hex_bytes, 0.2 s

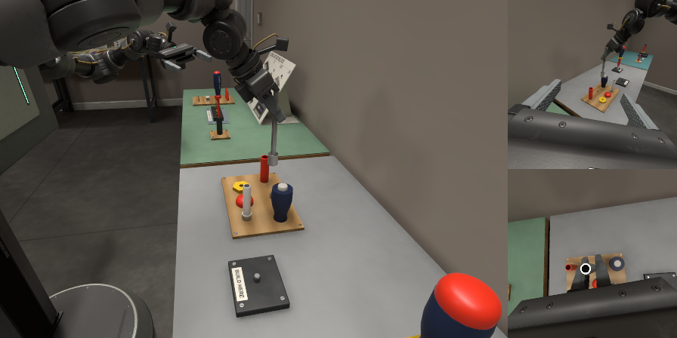R 59 223 631, 54 82 17, 31 0 -95, 12. L -191 172 964, 71 16 -68, -70 17 -69, 110. Camera 1286, 1 50 86, 100 -1 0

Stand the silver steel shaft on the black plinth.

6FDA097A3800800800FFE800800800800800800000
